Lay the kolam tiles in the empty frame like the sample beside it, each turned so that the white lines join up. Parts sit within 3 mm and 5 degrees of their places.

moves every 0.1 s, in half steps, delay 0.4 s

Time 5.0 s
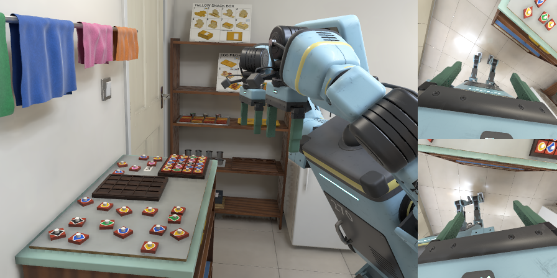C516 R539569527501600500475501597110e581529589 L545558443500600501475499597110e573532377

hold
B500499499
B502497497
B503494494
B505490491
B507487488
B508484486
B509481483
B511479480
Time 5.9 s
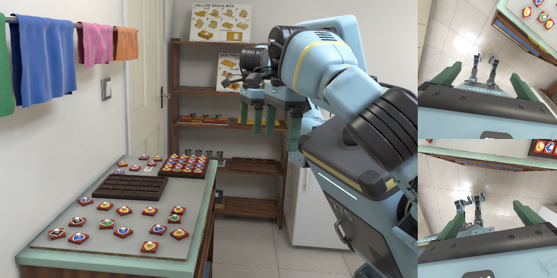C516 R538569529501600500476501597110e581529591 L544557445500600501476499597110e571532378

B512477477
B513474475
B514471473
B515469471
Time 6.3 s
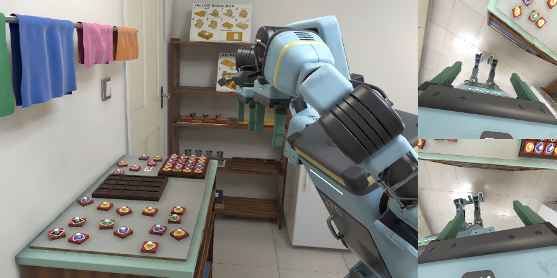C516 R536569538501600500480500598110e581529599 L538558454500600501480499598110e562532387

B516467470
B516466469
B517464467
B518463465
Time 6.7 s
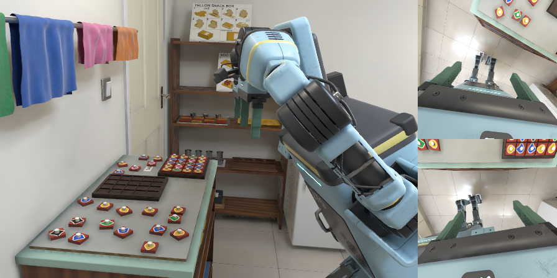C516 R533569555501600500488501599110e583529612 L529558471500600501488499599110e547532402

B518462464
B518462464
B519461464
B519461464
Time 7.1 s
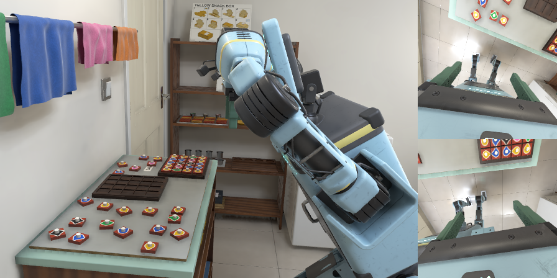C516 R531569578501600499498501600110e586529629 L518558495500600501497499600110e530532424

B518461464
B518462464
B518462464
B518463465
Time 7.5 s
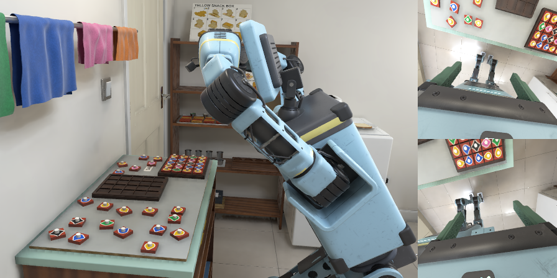C516 R531569603501600499509501600110e592529648 L509558522500600501508499600110e513532451

B518464467
B517465468
B516467469
B515469471
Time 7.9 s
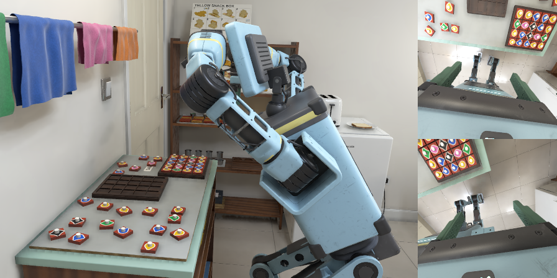C516 R534569629501600499520501598110e600529667 L504558550501600501520499598110e500532479

B514471473
B513473475
B512476477
B511478479
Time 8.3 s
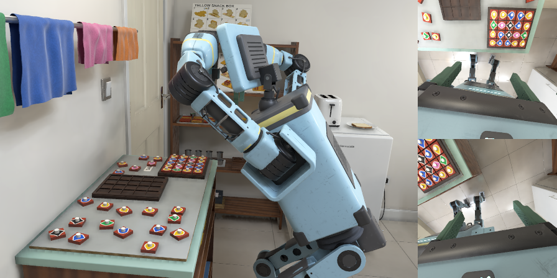C516 R539569652500600499530501595110e608529682 L501558577501600500529499596110e490532506

B510481482
B508484485
B507487488
B505489490
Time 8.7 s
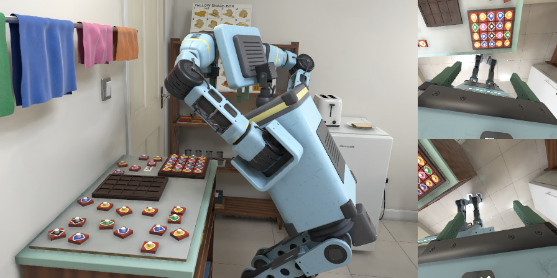C516 R545569669500600499537501593110e616529694 L501558597501600500537499593110e484532527

B504492493
B502496496
hold
hold
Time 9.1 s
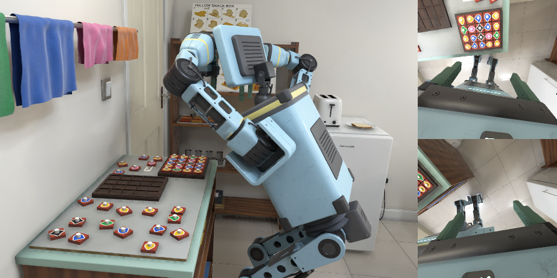C516 R549569679500600499542501591110e622529701 L502558610501600500541499591110e482532541

hold
hold
hold
hold
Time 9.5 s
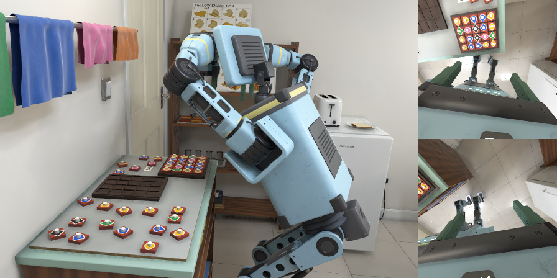C516 R551569682500600499543501590110e623529703 L502558613501600500543499590110e481532545

hold
L490510503500500500460
L476524506500500502460
L455546510502500504460
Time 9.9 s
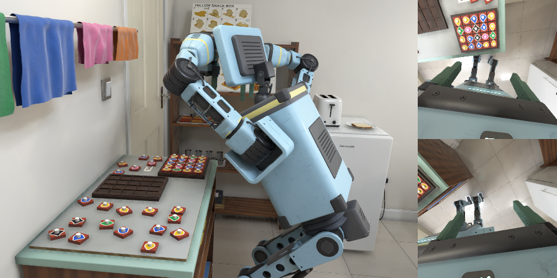C516 R551569682500600499543501590110e623529703 L502558613501600500543499590110e481532544

L439564513503500506460
L427576516503500506460
L421582519503500506467e469544491
L417586519503500506500e471546490
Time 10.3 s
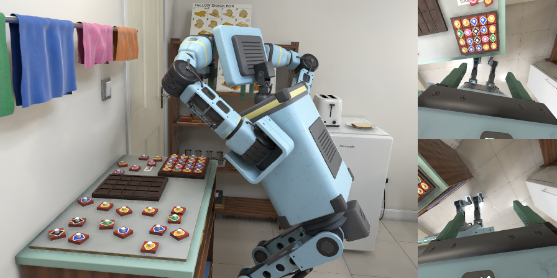C516 R551569682500600499543501590110e623529703 L499561614500600501543500590081e480533544

L417586519505500508500e473548494
L419586519505500508500e476548496
L419584519503500508500e478548500
L421586519503500508500e480548504
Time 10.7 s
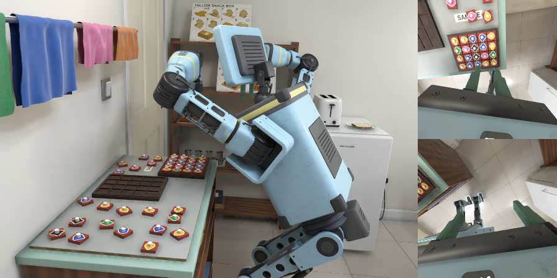C516 R551569682500600499543501590110e623529703 L482579617495600502543500590026e473543543

L423586519504500506500e482548506
L431580516504500506500e486542503
L441574513503500506500
L455562512503500506500
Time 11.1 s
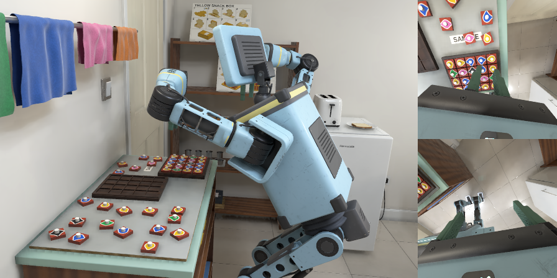C516 R551569682500600499543501590110e623529703 L464598621490599505543500590026e467553542

L471550509
L484536503
L496524500500500502500
L500512500
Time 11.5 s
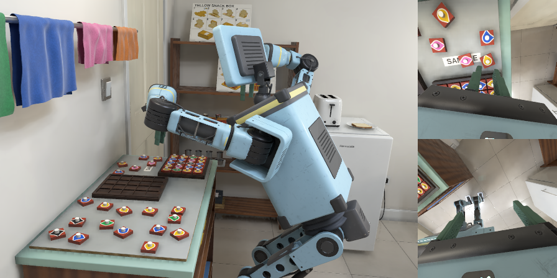C516 R551569682500600499543501590110e623529703 L450616624486599506543500590026e464563543

L502508500
L500504500
L500502500
hold
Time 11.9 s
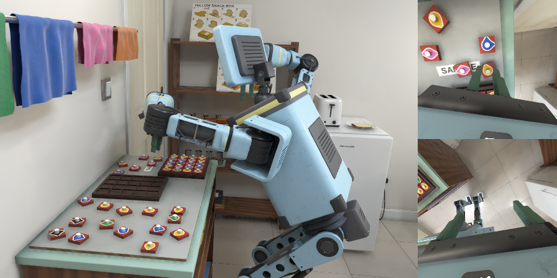C516 R551569682500600499543501590110e623529703 L447623625485599507543500590026e463568544

hold
hold
L502512502
L506526503500500500496
L508532503
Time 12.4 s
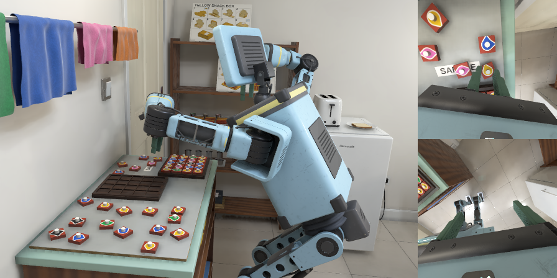C516 R551569682500600499543501590110e623529703 L447624625484599507543500590026e463569544

L504526502500500500493
L502520500
L500512500
L500506500
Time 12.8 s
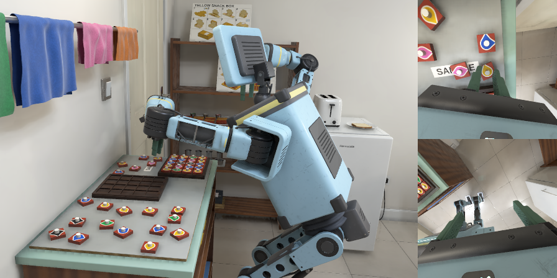C516 R551569682500600499543501590110e623529703 L448628625485599507543500590022e463570544

L500506500500500500482
hold
hold
hold
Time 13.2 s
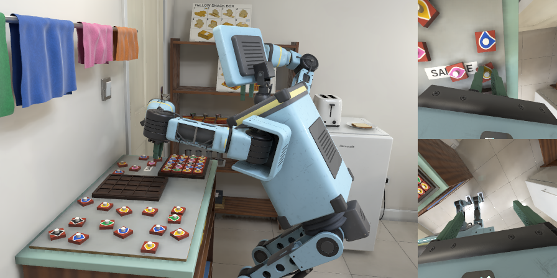C516 R551569682500600499543501590110e623529703 L448631625484598507543500590018e462572544

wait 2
L500490498500498500500e502488500
L497472494500492500500e504476498
L488450477500476500500
L476442452500458500500
L464460429500450500500
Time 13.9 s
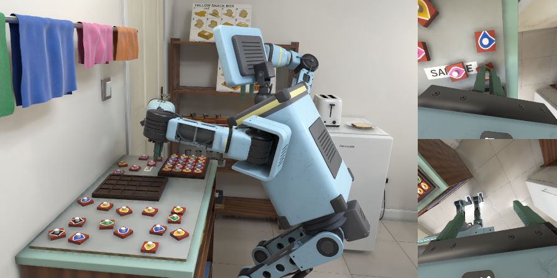C516 R551569682500600499543501590110e623529703 L448631626484598508543500590011e462572544

L456484413500446500500
L454498406500446500500e500494432
L454500408500446500500e503496436
L454500408500446500500e505500437
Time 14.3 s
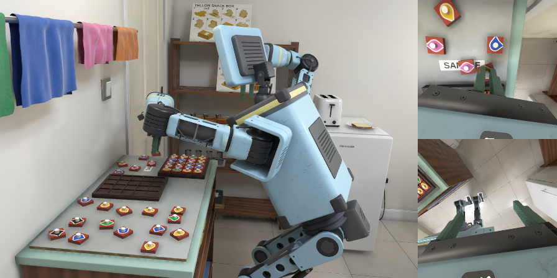C516 R551569682500600499543501590110e623529703 L446622620483598505526500597011e463567541

L454500406500446500500e505502443
L454500408500446500500e507504445
L454500408500448500500e508508449
L454500410500448500500e508506455
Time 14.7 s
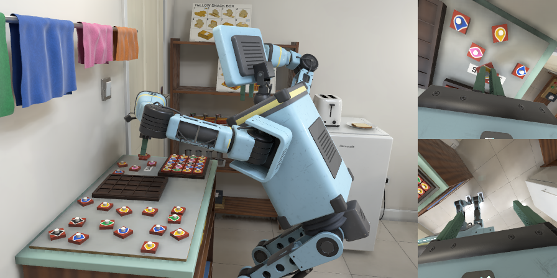C516 R551569682500600499543501590110e623529703 L436619600483598498485500599011e463566526

L456500413498450500500e509506461
L464504429498458500500e508504471
L471510444500468500500
L483512469500482500500
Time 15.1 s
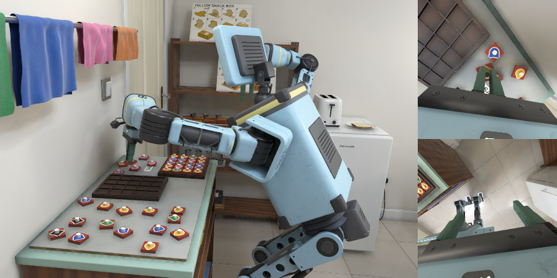C516 R551569682500600499543501590110e623529703 L426620579485599491446500584011e465567513

L495516488500492500500
L500514500
L500508502
L500504502
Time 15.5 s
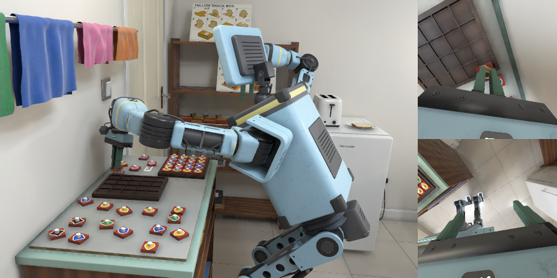C516 R551569682500600499543501590110e623529703 L418621563489599487422500563011e467568506

hold
hold
L500500500
hold
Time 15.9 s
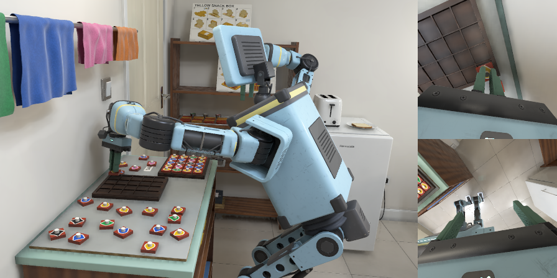C516 R551569682500600499543501590110e623529703 L417623561490599486420500560011e467570505

hold
L500506498500502500500
L500510498500504500500
L500514498500504500500
L500516498
L500514500
L500510500
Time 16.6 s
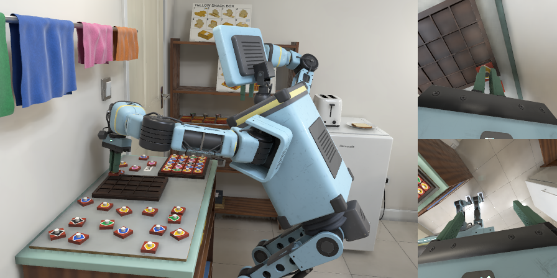C516 R551569682500600499543501590110e623529703 L417624561490599486420500560011e467570505

hold
hold
L500502500500500500510
L500502500500500500509
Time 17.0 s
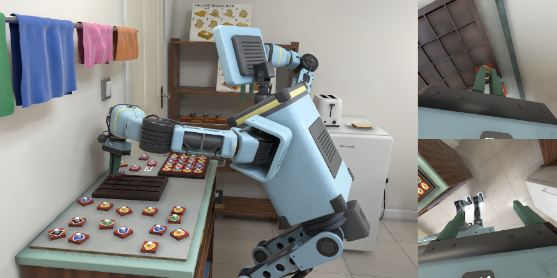C516 R551569682500600499543501590110e623529703 L417627561489599487421500562011e466571505

hold
hold
L500494498500500500506
L502478498
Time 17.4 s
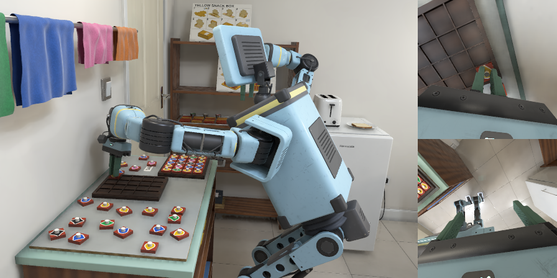C516 R551569682500600499543501590110e623529703 L417628561489599487421500562020e466571505

L506468475
L513468437502498498500
L518478404e537496421
L520492386502498498500
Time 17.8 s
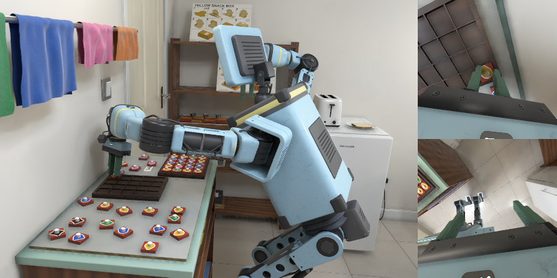C516 R551569682500600499543501590110e623529703 L417627561489599486421500562026e466571504

L524500380504498498500
L524500380504498498500
L524500378502498496500
L524500378502498496500
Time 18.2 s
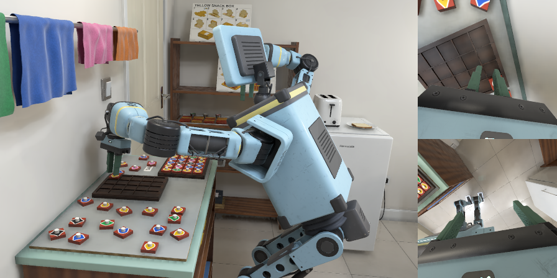C516 R551569682500600499543501590110e623529703 L420621545490599487421500561026e471570494

L522500380502498498500
L522500380502498498500
L522500384502498498500
L521502394502498498500
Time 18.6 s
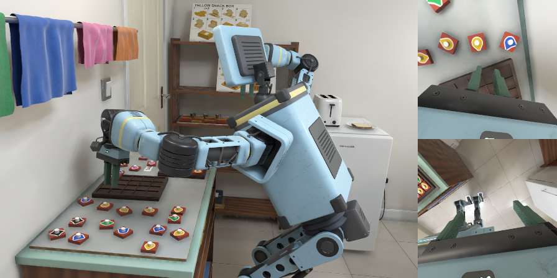C516 R551569682500600499543501590110e623529703 L426621518493599490420500560026e485576474

L518502408502500498500
L514502427502500498500
L508506451
L504514480
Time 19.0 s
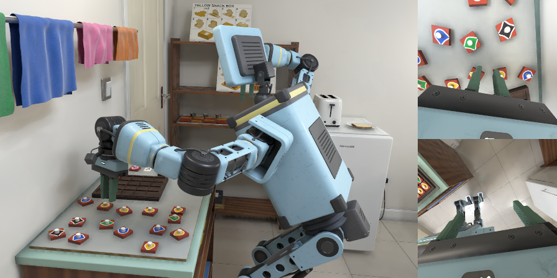C516 R551569682500600499543501590110e623529703 L431621492494599492419500559026e499583462

L502516496
L500512500
hold
L500502500
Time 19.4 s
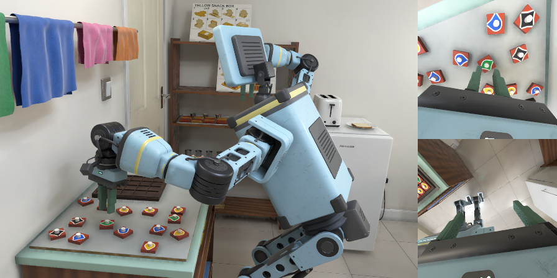C516 R551569682500600499543501590110e623529703 L434622478495600493419500558026e507586457

hold
hold
hold
hold
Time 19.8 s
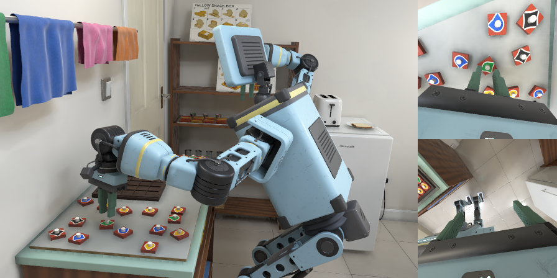C516 R551569682500600499543501590110e623529703 L434624478495600493419500558026e508587457

L498514500
L496526498500500500496
L498528496
L498524498500500500496
L500518500
L500510500
L500506500
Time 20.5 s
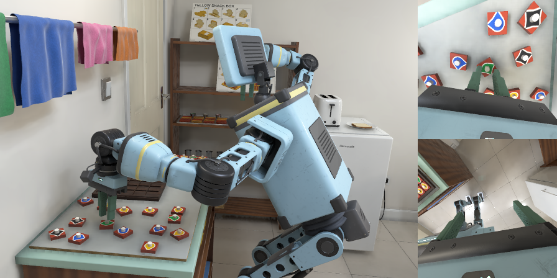C516 R551569682500600499543501590110e623529703 L434627478495600493419500558022e508587457

hold
L500506500500500500482
hold
hold
